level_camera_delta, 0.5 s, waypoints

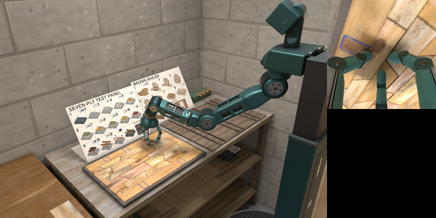R -92 825 1300, 6 100 -7, 68 -9 -73, 36, tips 0 -28 154, 22 12 152, -22 13 153. Base. Camera 867, -1 44 90, 100 3 0

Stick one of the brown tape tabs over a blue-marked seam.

R502490498499500498497t500505499i500500500m500500500 B500500500
